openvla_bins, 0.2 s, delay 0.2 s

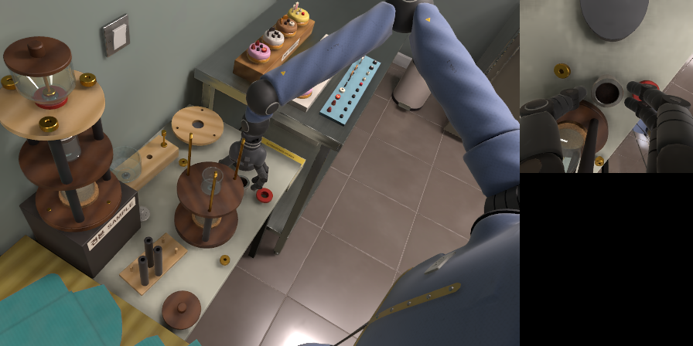R -60 22 1285, -18 61 77, 98 19 8, 67, tips 0 -45 176, 15 44 178, -15 44 178. Camera 1816, 18 -61 -77

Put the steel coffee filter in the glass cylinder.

128 128 128 128 128 128 103 128 131 128 128 125 128 128 125 128
